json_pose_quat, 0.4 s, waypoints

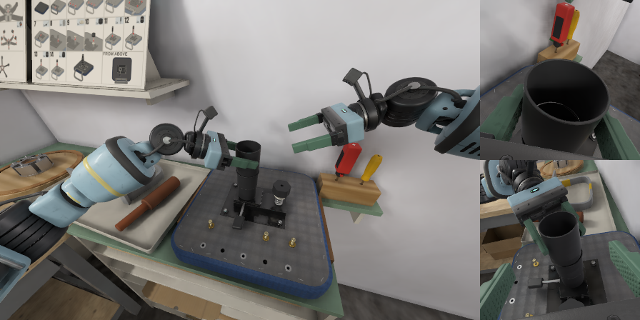R 537 -135 310, 15 90 -41, 99 -16 0, 100. L 555 -25 238, 20 -91 -37, -98 -21 0, 66. Base. Head 0 35. Camera 185 0 485, 82 0 -57, 0 -100 0
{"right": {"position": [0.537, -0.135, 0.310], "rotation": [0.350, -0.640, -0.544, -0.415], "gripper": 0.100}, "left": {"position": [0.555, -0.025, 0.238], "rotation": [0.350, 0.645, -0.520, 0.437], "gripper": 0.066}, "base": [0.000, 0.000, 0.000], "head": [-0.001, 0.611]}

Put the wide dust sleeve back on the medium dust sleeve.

{"right": {"position": [0.537, -0.136, 0.310], "rotation": [0.348, -0.638, -0.550, -0.411]}, "left": {"position": [0.555, -0.026, 0.233], "rotation": [0.353, 0.646, -0.518, 0.436], "gripper": 0.057}}
